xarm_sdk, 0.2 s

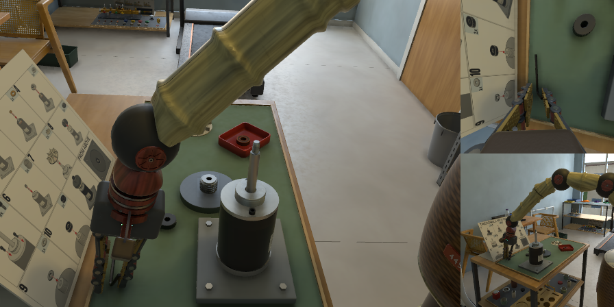R 818 -95 34, 24 -9 -97, -96 15 -25, 22. Base. Camera 790 340 568, -27 -77 -57, -95 29 6
arm.set_servo_cartesian([817.7, -95.0, 33.9, -165.6, -2.9, -99.8])
arm.set_gripper_position(141)
base.move(0.0, 0.0, 0.0)

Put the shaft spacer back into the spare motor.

arm.set_servo_cartesian([816.6, -94.9, 35.1, -167.7, -2.5, -99.7])
arm.set_gripper_position(284)
base.move(-0.2, 0.0, 0.0)
